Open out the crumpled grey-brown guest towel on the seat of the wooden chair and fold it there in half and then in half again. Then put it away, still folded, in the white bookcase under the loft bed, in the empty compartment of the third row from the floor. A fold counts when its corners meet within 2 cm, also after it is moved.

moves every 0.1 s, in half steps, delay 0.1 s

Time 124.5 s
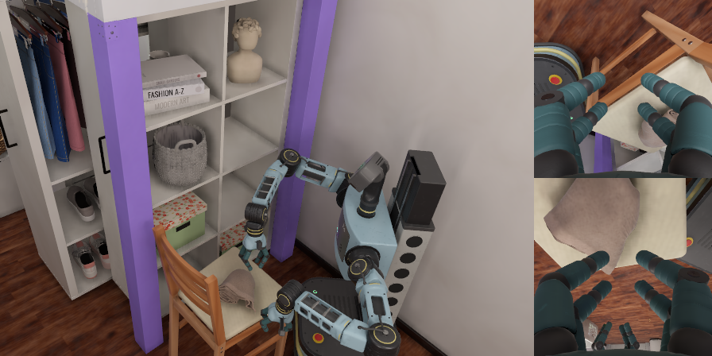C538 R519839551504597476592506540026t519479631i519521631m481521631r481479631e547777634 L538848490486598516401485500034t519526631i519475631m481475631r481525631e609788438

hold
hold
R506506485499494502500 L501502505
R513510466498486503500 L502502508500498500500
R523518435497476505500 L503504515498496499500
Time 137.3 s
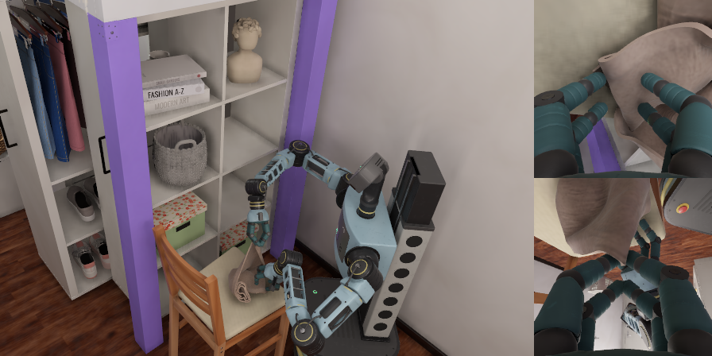C538 R523835576513581442596504526000t518492632i519507632m481505632r481495632e561789669 L531870555462589524411458516034t519526631i519475631m481475631r481525631e564828467

Li500498500
hold
Li500497501
hold
L503502499i500496501
L504502500
L509504501
L518504501i500495501
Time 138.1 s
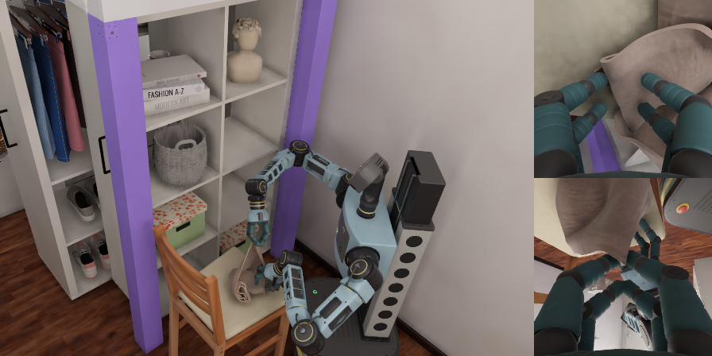C538 R523835576513581442596504526000t518492632i519507632m481505632r481495632e561789669 L531870555462589524411458516032t519526631i519477630m481475631r481525631e565828467

L529502502i500494502
L535502504i500493502
L539502504i500492502
L541502505i500491502
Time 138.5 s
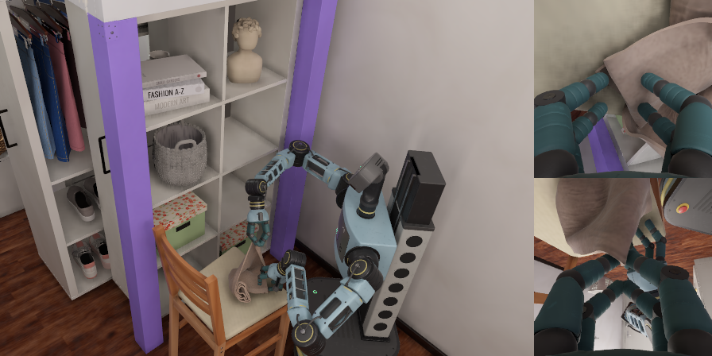C538 R523835576513581442596504526000t518492632i519507632m481505632r481495632e561789669 L535870555462589524411458516031t519526631i519478630m481475631r481525631e565829467

L542502503i500490502
L537502503
L530502503i500489502
L520502502
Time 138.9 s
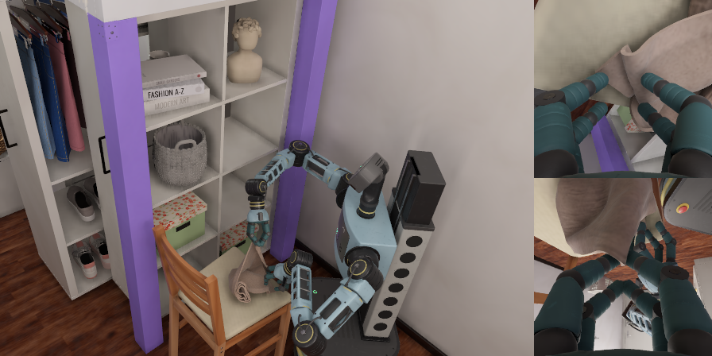C538 R523835576513581442596504526000t518492632i519507632m481505632r481495632e561789669 L541870556462589524411458516031t519526631i519478630m481475631r481525631e566830467

Li500488502
hold
Li500487502
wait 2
L502498501i500487502
L502494501501498498500i500486503
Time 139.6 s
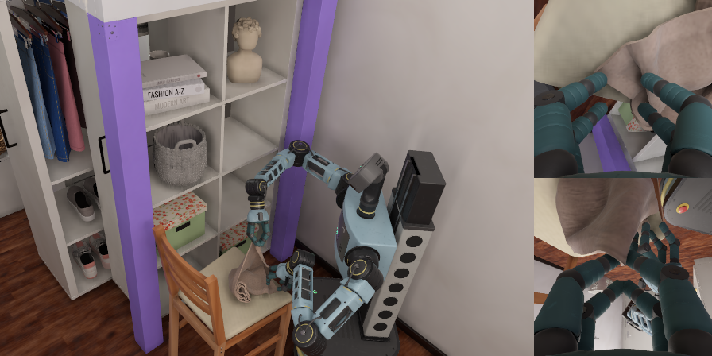C538 R523835576513581442596504526000t518492632i519507632m481505632r481495632e561789669 L543870556462589524411458516033t519526631i519476630m481475631r481525631e566831468

L502492501501492491500
L501492503500482484500
L498496503500474477500
L498500503500468472500i500493500
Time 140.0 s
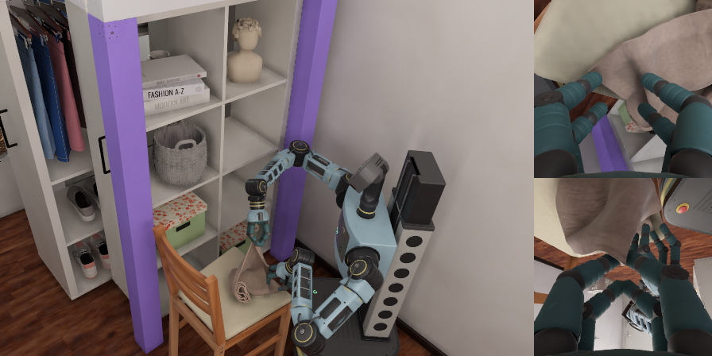C538 R523835576513581442596504526000t518492632i519507632m481505632r481495632e561789669 L543869556466591522408463511040t519526631i519469633m481475631r481525631e565831470

L497502505499464469500i500496500
L498504503500462468500i500500499
L498504503499464469500i500502499
L498506503498468471500i500504499
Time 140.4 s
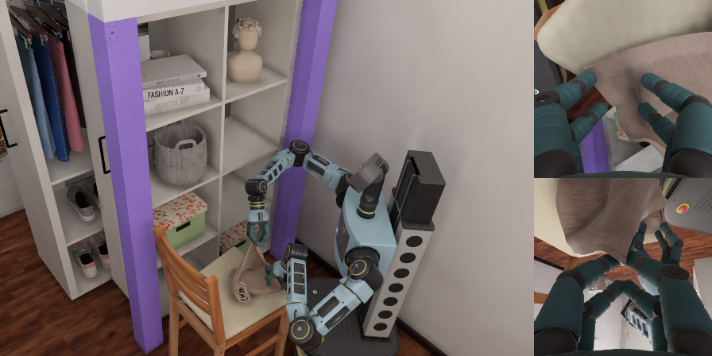C538 R523835576513581442596504526000t518492632i519507632m481505632r481495632e561789669 L542869557478596516402479493043t519526631i519466633m481475631r481525631e563833475

L498512503499476478500i500507499
L497518501499484486500i500507499
L498520499
L498516499i500504499
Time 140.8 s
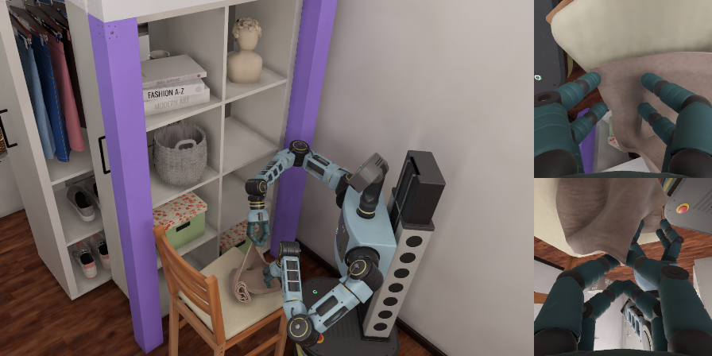C538 R523835576513581442596504526000t518492632i519507632m481505632r481495632e561789669 L542871557487598513402490481038t519526631i519471632m481475631r481525631e562835477

L498514499
Li500503500
Li500503501
Li500504501
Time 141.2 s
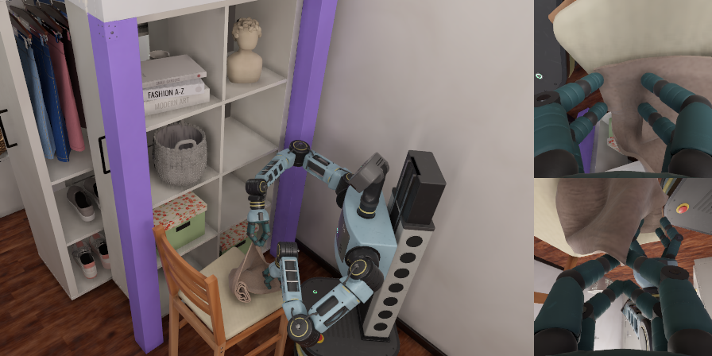C538 R523835576513581442596504526000t518492632i519507632m481505632r481495632e561789669 L542872557490599512402493479036t519526631i519473630m481475631r481525631e562835477

Li500504502
hold
Lt500496501i500499502m500505500r500496501
Lt500496500i500498501r500496500
Lt500495500m500505500r500495500
Lt500494500m500506500r500494500
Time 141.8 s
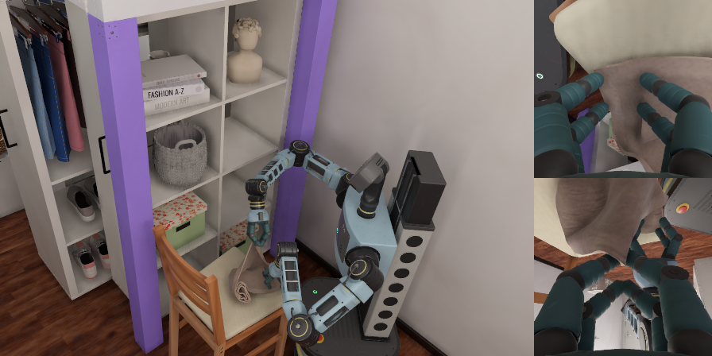C538 R523835576513581442596504526000t518492632i519507632m481505632r481495632e561789669 L542872557490599512402493479033t519523631i519473630m481478631r481522631e562835478

Lm500505500
Lt500495500i500498501m500506500r500495500
Lt500495500m500506500r500495500
Lt500494500m500506500r500494500
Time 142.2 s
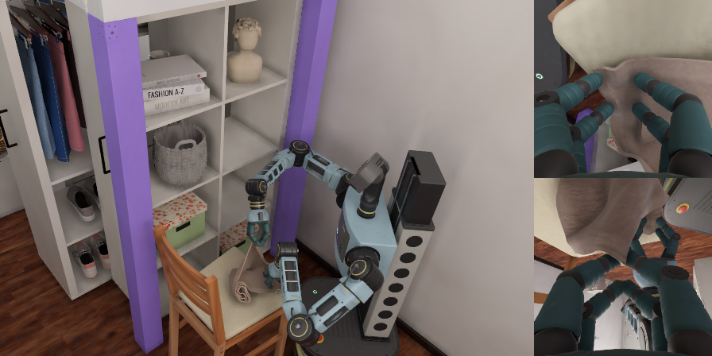C538 R523835576513581442596504526000t518492632i519507632m481505632r481495632e561789669 L542872557490599512402493479028t519517631i519472630m481484631r481517631e562835478

Lt500495500m500506500r500495500
Lt500494500m500506500r500495500
Lt500494500m500506500r500495500
Lt500494500m500506500r500495500
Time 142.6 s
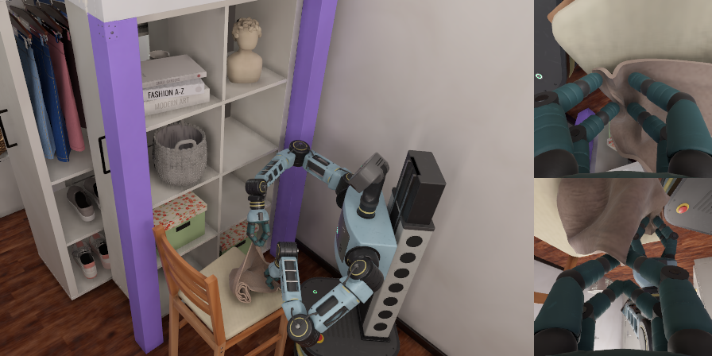C538 R523835576513581442596504526000t518492632i519507632m481505632r481495632e561789669 L542872557490599512402492479023t519511631i519472630m481490631r481511631e562835478

Lt500494500m500506500r500494500
Lt500494499m500507499r500494499
Lt500493499m500508498r500493499
Lm500504498r500492498
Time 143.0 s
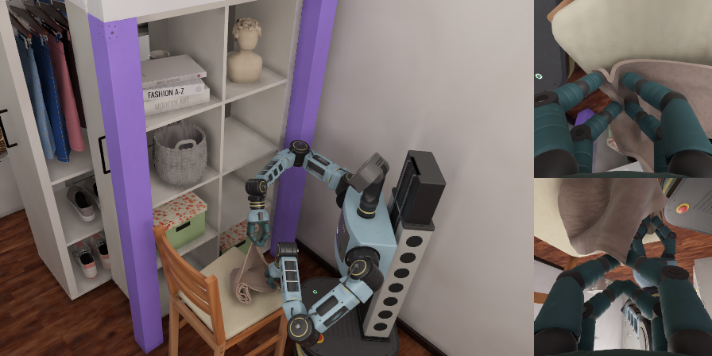C538 R523835576513581442596504526000t518492632i519507632m481505632r481495632e561789669 L542872557490599512402492479017t519506632i519472630m481492633r481509632e562835478

Lt500496498i500504500m500511495r500490496
Lt500488493i500520496m500525487r500477487
Lt500481488i500532489m500537476r500466477
Lt500481486i500534486m500540471r500463472
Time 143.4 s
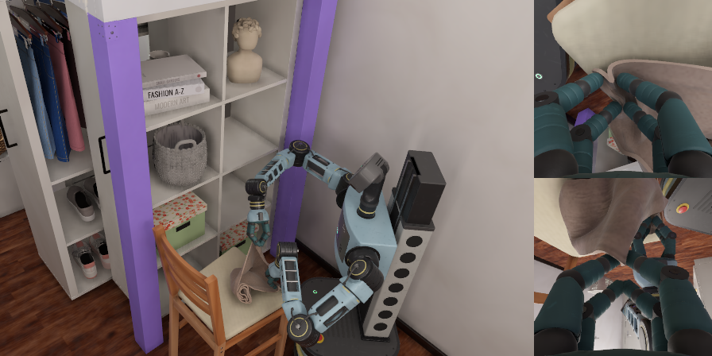C538 R523835576513581442596504526000t518492632i519507632m481505632r481495632e561789669 L542872557490599512402492479008t519500629i519475629m481492633r481508633e562835477

Lt500483489r500463473
Lm500539472
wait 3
Re499522502
Re496556500 Le504502498
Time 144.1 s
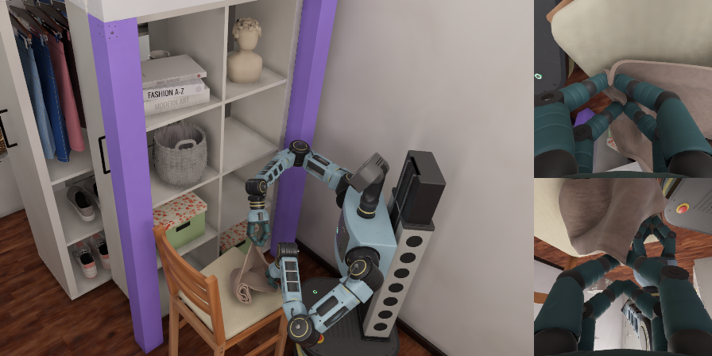C538 R523835576513581442596504526000t518492632i519507632m481505632r481495632e561789669 L542872557489599513403492479001t518497628i519480628m481493633r481508632e562835477

Re496584495
Re496600491
Re498606483
Re498608471
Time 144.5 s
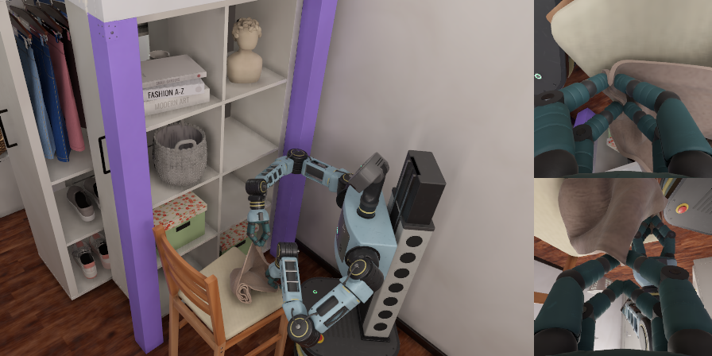C538 R523835575513581442596504527000t518492632i519507632m481505632r481495632e560803668 L542872557489599513403492479001t518497628i519480628m481493633r481508632e562835477

Re501610462
Re504612452
Re506612437
Re507610423
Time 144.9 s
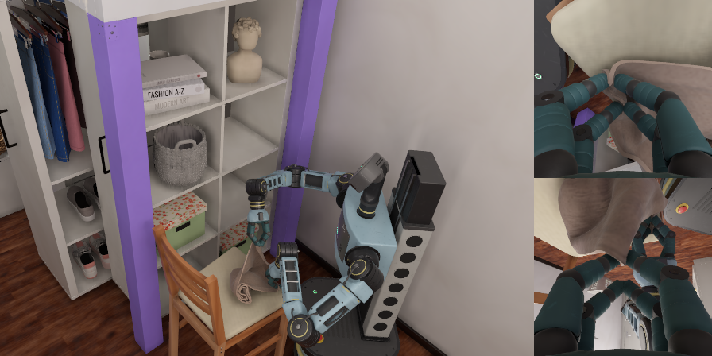C538 R523835576513581442596504527000t518492632i519507632m481505632r481495632e560816664 L542872557489599513403492479001t518497628i519480628m481493633r481508632e562835477

Re510604409
Re511580421
hold
hold
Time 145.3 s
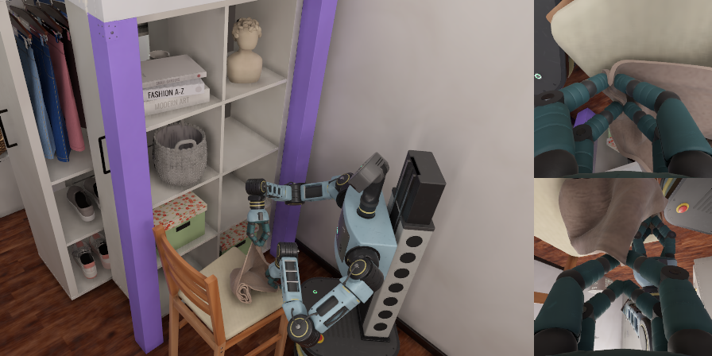C538 R523835576513580442596504526000t518492632i519507632m481505632r481495632e562835650 L542872557489599513403492479001t518497628i519480628m481493633r481508632e562835477

hold
hold
hold
R502494501495500501500 L496494495499506502500
R502488504488502500500e507500516 L492478491498510503500
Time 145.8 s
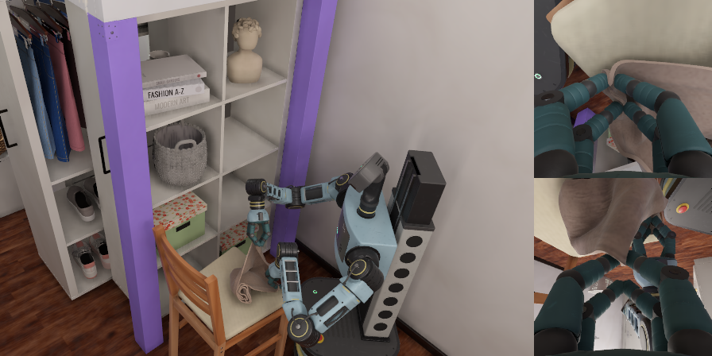C538 R523835576513581442596504526000t518492632i519507632m481505632r481495632e562836649 L542872557489599513403492479001t518497628i519480628m481493633r481508632e562835477

R503480506480504498500e514500529 L486454485495516504500
R507472508474506497500 L481432480493522505500t500483488i500528487e472458496
R507468508471506498500 L475420474490528506500e466436487
R508466509469506498500 L468418468492532507500e469426478
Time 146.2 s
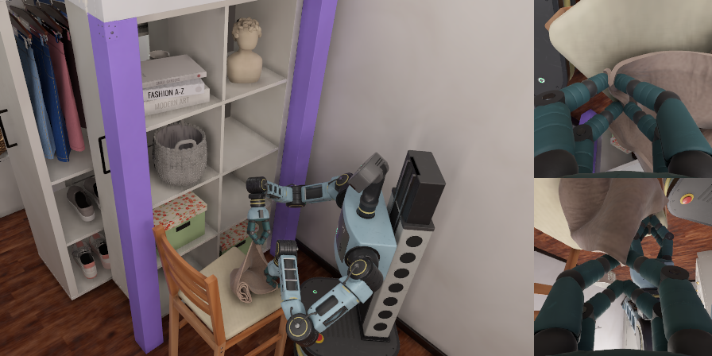C538 R523832576512575435597506524000t518492632i519507632m481505632r481495632e564836652 L540867555488599511401490486001t518498628i519480629m481493633r481508632e560832477

R508466509469508501500 L457420455493534508500
R509464508471510502500 L448424445495538509500
R511462509472510505500 L442426437495540509500
R509462508472510505500 L439428433497542510500
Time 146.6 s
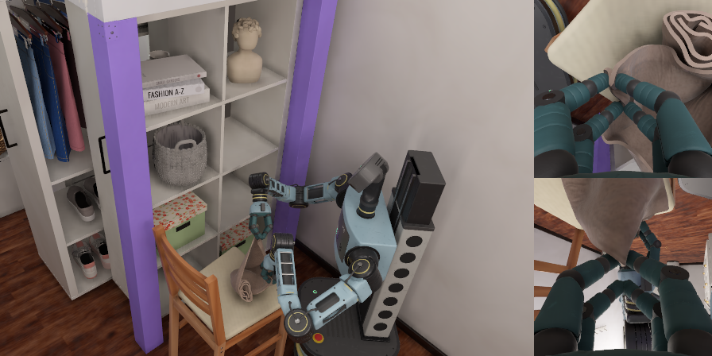C538 R524827577509563423598509519000t518491632i519507632m481505632r481495632e568839654 L534854549486599510401486505001t519498628i519480629m481493633r481508632e557821472

R511462509472510505500 L438428432497542510500
R511462509473510503500 L438428432497542510500
R512458507473512503500 L436424438498540512500
R513452505474516501500 L436418447498538515500
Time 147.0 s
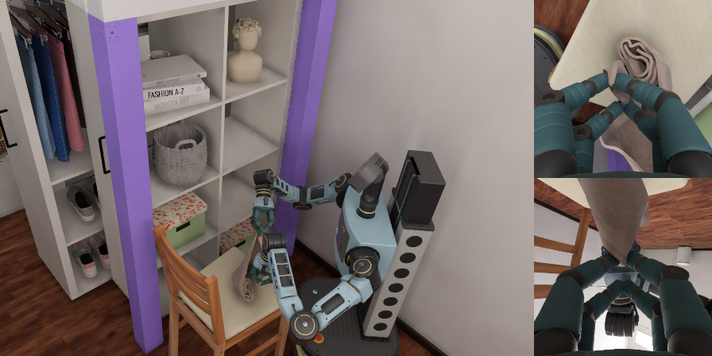C538 R526819579502549413598514510000t518491632i519507632m481505632r481495632e574843656 L522841537484598512407481531001t519498628i519480629m481493632r481508632e559812464

R515438502472520500500 L433406464501534522500
R519426499471524498500 L433396480504530525500
R521418496469526494500 L432386494506526529500
R521414496469526494500e508512491 L432382498507524532500
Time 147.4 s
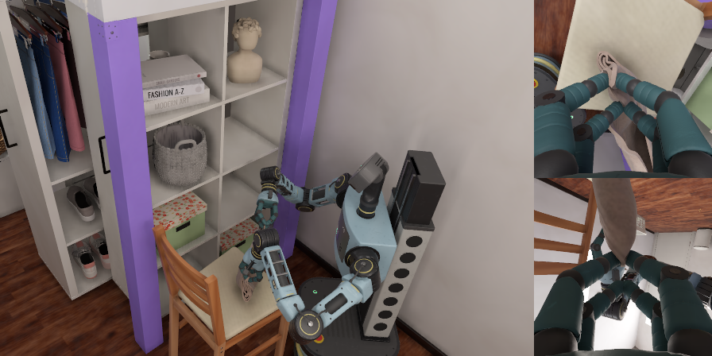C538 R528811579493538408599515499000t518491632i519507632m481505632r481495632e577845657 L513828531478596516415473546001t519498628i519480629m481493632r481508632e559807462

R521412496470528492500e504510489 L433382501507524532500
R521410496470528492500e499510486 L432382502509524533500
R524410495469528494500 L432382502509524533500
R523410497469528494500 L432380502509524533500
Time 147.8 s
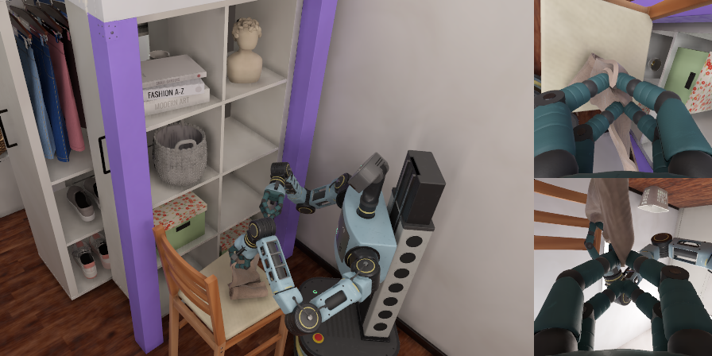C538 R531795578478521405597509479000t518491632i519506632m481505632r481495632e577846655 L500807532463590525430456556001t519498628i519481628m481494632r481508632e555799466

R511406504473528494500 L435380509512520532500
R499400513477528496500 L439380518514516531500
R482392527485528498500 L445382531518510529500
R471386539491530499500 L449382540522506526500
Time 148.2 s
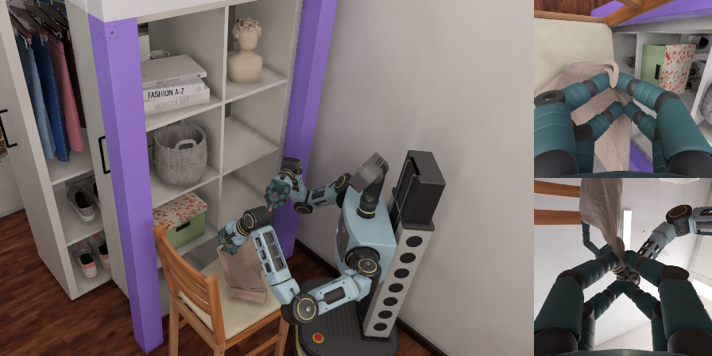C538 R532781578465510407594502465000t518491632i519506632m481505632r481495632e574844655 L490790533454582534443443560001t519498628i519481628m481494632r481508632e553794469

R462382547497530501500t501527484 L453382547525504526500
R457378551497530501500e434398515 L452384548526502527500
R456378553499530502500e443392516 L453384549526502527500
R455380555499532502500i500464474e453392514 L453386549526500527500
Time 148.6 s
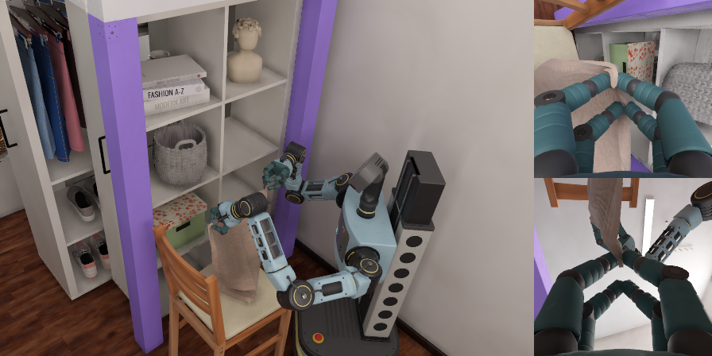C538 R526763585451507413587501451000t518491632i519506632m481505632r481495632e563830658 L481771540445570545454429554001t519498628i519481628m481494632r481508632e549787477

R451392557500532500500e464400514 L449396554524500527500
R446410561500532500500 L443414559522500526500
R437442570500530500500 L434448571519498527500r500462472
R428472578500530500500 L425478579516496528500
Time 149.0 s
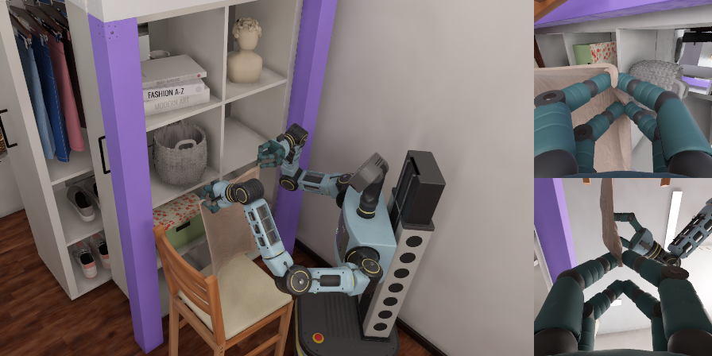C538 R517746594437507423578501437000t517491632i519506632m481505632r481495632e557814660 L473754549437556554464417544000t519498629i519481628m481494632r481508633e547780486

R421496586499530502500 L418502587514494529500
R420508588499530502500 L414514589511494529500
R421516586500530500500 L418520587510494527500
R428526578500526500500 L425528579508494523500
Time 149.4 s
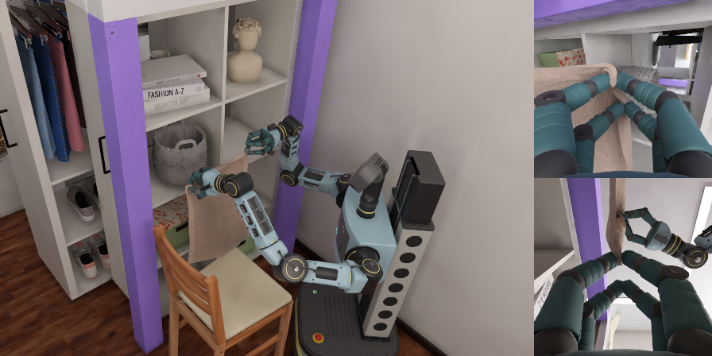C538 R503743608424506435565500424000t517491632i519506631m481505632r481495632e559812664 L458752565429541557477409536000t519498629i519482628m481494632r481508633e544779500

R446546559503520499500 L446546559502494513500
R465566537503514499500 L466566536495496501500
R482582520 L484582516490496490500
R493590508e540576502 L494588503487498483500
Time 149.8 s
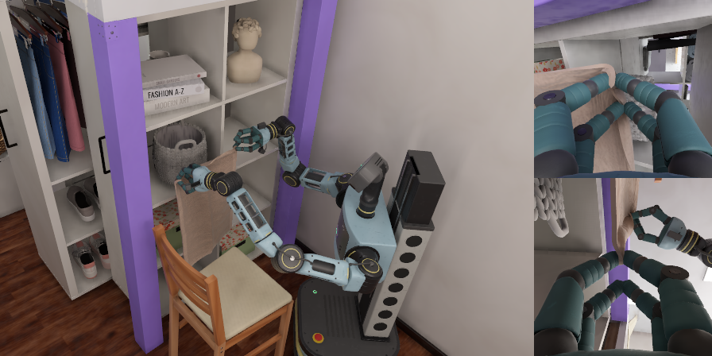C538 R495749617418506442558500418000t517491632i519506631m481505632r481495632e562816666 L450758574425535556482408535000t519498629i519482628m481494632r481508633e543781506

R501582503 L499580497487498483500
R503566499 L502566497490500485500
R503540499 L503542495
R503520499
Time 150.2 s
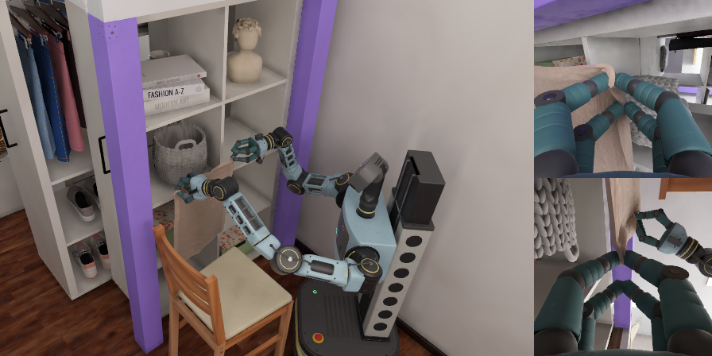C538 R493762618417506444556501417000t517491632i519506631m481505632r481495632e568827666 L449770574428545553474412540000t519498629i519482628m481494632r481508633e543784507

R503508499500500500500 L502510497
L502506497498500499500
hold
hold
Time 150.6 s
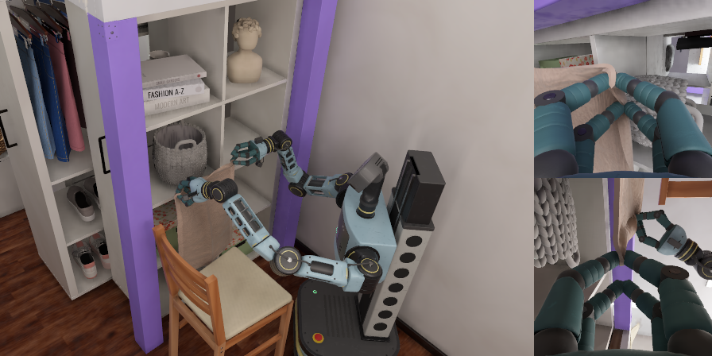C538 R493765618417506444556501417000t517491632i519506631m481505632r481495632e569829666 L449773574429547552473413542000t519498629i519482628m481494632r481508632e543785507

hold
hold
hold
hold
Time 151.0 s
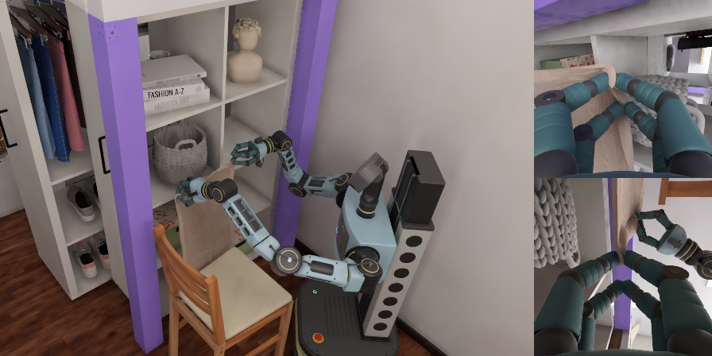C538 R493765618417506444556501417000t517491632i519506631m481505632r481495632e569829666 L449773574429548552473413542000t519498629i519482628m481494632r481508632e543785507

R515508486503494502500 L513512485498498496500
R529522473504488505500 L526524471495498493500
R550542453509478508500 L547542451491500488500
R565558436510470510500 L560556435488500481500
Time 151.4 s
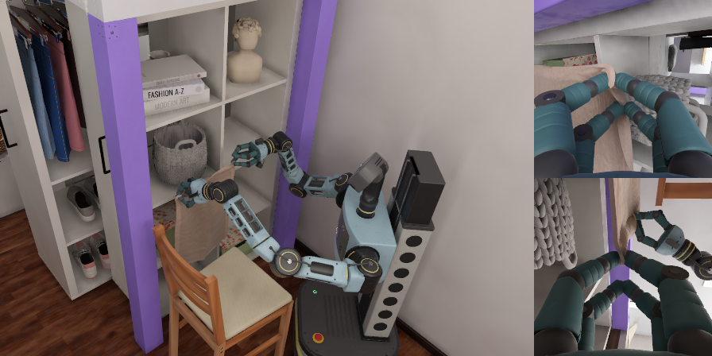C538 R496767616419506441559503419000t517491632i519506631m481505632r481495632e572832666 L451775572430550551471415543000t519498629i519482628m481494632r481508632e542787502

R575568425514466512500 L571568423485500478500
R581572419513462514500 L576572419483500477500
R583574419514462515500 L577576417483500477500
R583574419514462515500 L579576418483500477500
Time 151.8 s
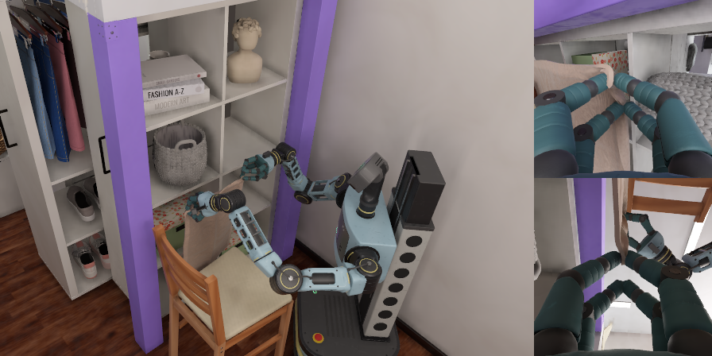C538 R506776606429505430570511430000t517491632i519506631m481505632r481495632e578839665 L460784562435559547463421548000t519498629i519481628m481494632r481508632e544792491

R583576419515462513500 L577576417483500477500e527540428
R582576420514460515500 L579576418482500476500
R579580423513460517500 L574580423479500476500
R576584428512460523500 L571584428478498478500
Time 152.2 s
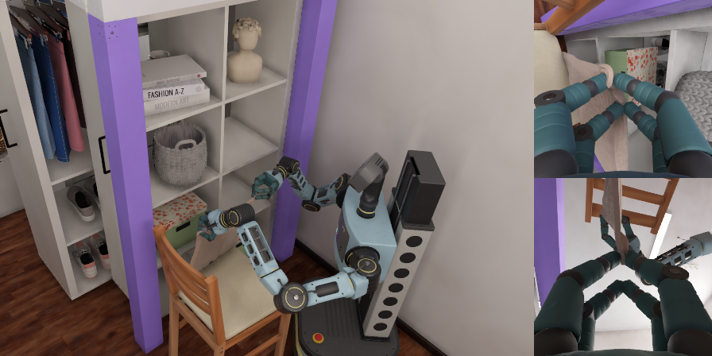C538 R519789593444506417582522446000t518491632i519506631m481505632r481495632e587848662 L472796550442570542455430555000t519498628i519481628m481494632r481508632e548798479

R570590434510460527500e571544469 L566588434475498479500
R568594438510460531500e573540468 L562592436474496481500
R566596441509462533500e571532469 L560594440471496481500
R563596442509462533500e564524472 L559594441471494481500
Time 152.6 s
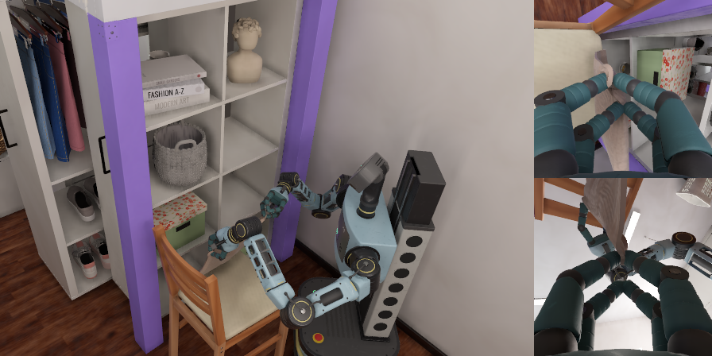C538 R530803581462504408587537466000t517492632i519506631m481505632r481495632e598855657 L483809539449580532447442562000t519498628i519481628m481495632r481508632e553803469

R563596442510462535500e555518476 L559594441471494481500
R563596442510462535500e544514479 L559594441472494484500
R563598442510462535500e536512481 L559596441472496484500
R563598442508462534500e528510484 L561594442472496484500
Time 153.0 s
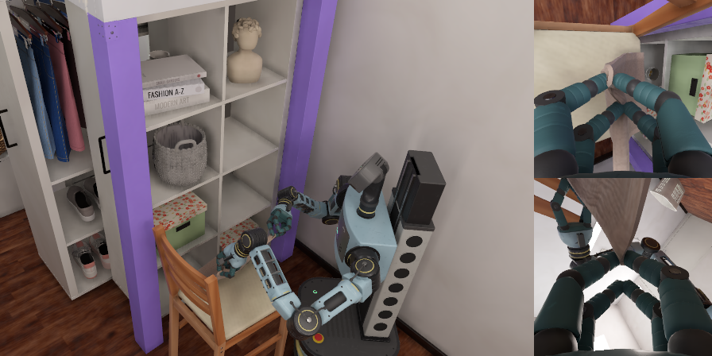C538 R540818572481503402583554486000t517492632i519506631m481505632r481495632e608858653 L492824529456588518441456568000t519498628i519481628m481495632r481507632e558806463

R561596445508464534500e522508482 L557592445473496482500
R559594449506466533500 L556588447475496483500
R555590453505470531500 L551584451481496485500
R551584455502474529500 L547578453485496487500r500465474
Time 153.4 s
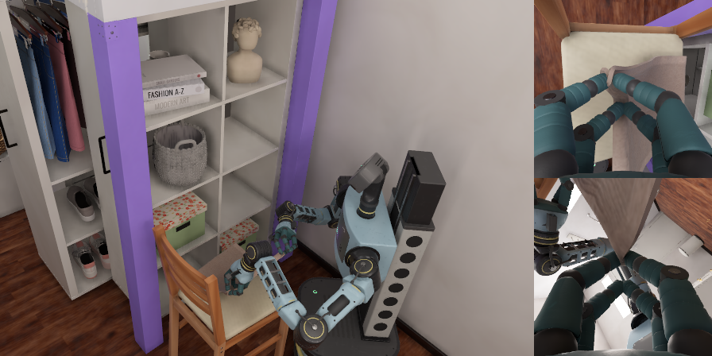C538 R551835561502506400570571505000t518493631i519505631m481505632r481495632e614860649 L501841519464593503436473572000t519497628i519481628m481496632r481506632e565809457

R547582458500478528500t501525485 L544574459488498489500
R543580460498480529500 L542572459490498490500
R542580462498482529500 L541570461492498491500
R541576464498482527500 L539568460492498491500
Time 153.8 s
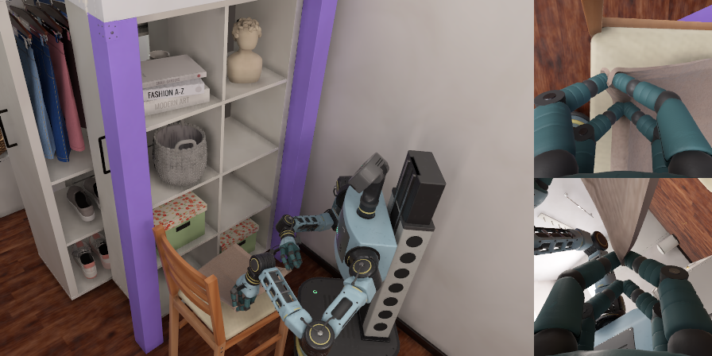C538 R558847555512506401559580512000t518493631i519505631m481505632r481495632e616861647 L507851513469595497434481572000t519497628i519481629m481496632r481506632e569811454

R537566468498484524500 L535558467492498491500
R530552476499488518500 L527546474
R518534485500492512500 L518528485496500495500
R511516493 L509514492
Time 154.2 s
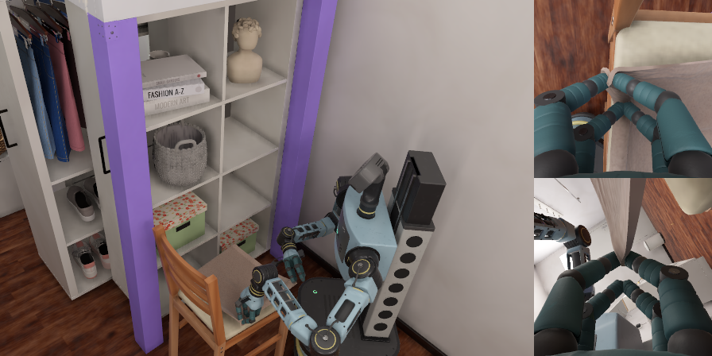C538 R564858550520507402547587515000t518493631i519505631m481505632r481495632e617862644 L513861507474596493432487572000t519497628i519481629m481496632r481506632e574813451

Re504500493
hold
hold
hold
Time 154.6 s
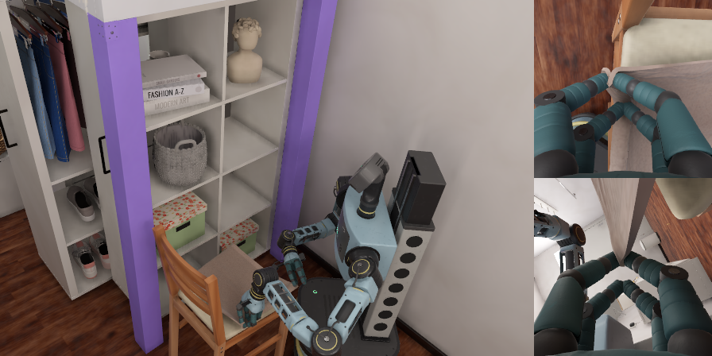C538 R565860549521507403544588516000t518493631i519505631m481505632r481495632e618862643 L514863506475596492432488573000t519497628i519481629m481496632r481506632e575813450

hold
L502498501
hold
hold
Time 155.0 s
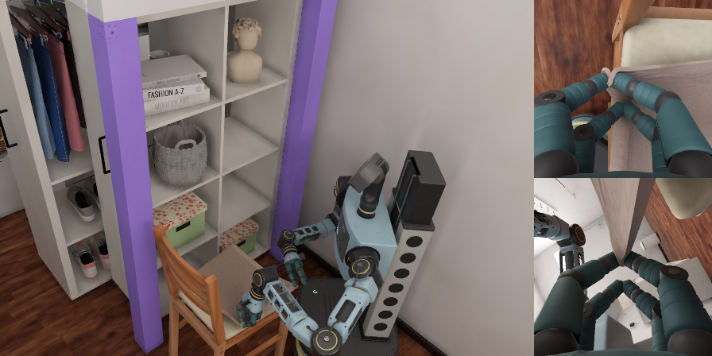C538 R565860549521508403544588517000t518493631i519505631m481505632r481495632e618862643 L514863506475596492432488573000t519497628i519481629m481496632r481506632e575813450

R511492493500498500500 L511490493502500501500
R524480482502494497500 L524482482506500501500
R544466468502488492500 L543468469511502501500
R556452458504484489500 L555458460512502502500
